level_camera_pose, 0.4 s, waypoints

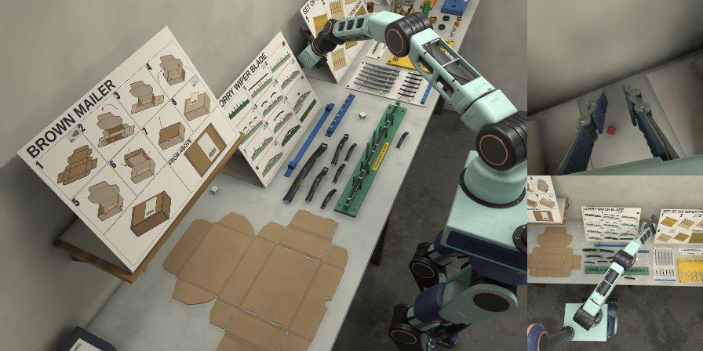R 33 1028 1455, -51 79 35, 56 0 83, 30. Base. Camera 1926, -5 73 68, 100 7 0
R508757614449579535556500583030 B500500500

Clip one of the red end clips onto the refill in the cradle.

R514758604441579519531500595027
